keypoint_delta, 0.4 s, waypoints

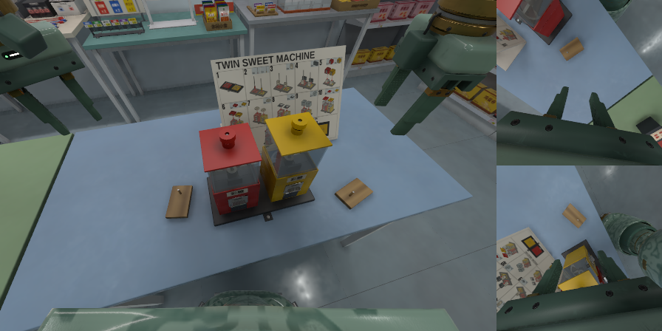R 247 197 256, -1 100 0, -6 0 -100, 67. L -288 200 242, 1 100 -1, -69 0 -72, 41. Base. Head 0 54. Camera 499, 0 81 59, 100 0 0

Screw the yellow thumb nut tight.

R543498489501500500501501500 L500500500500501500500501500 B500500500
